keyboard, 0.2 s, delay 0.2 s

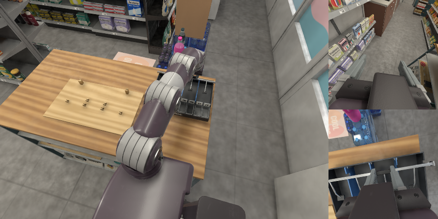R 181 757 717, 8 94 32, 97 0 -25, 40. L -489 531 -366, -87 50 4, 5 0 100, 94. Base. Head -75 58. Camera 1714, 0 85 53, 100 0 0

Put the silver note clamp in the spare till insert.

R> f5 x10
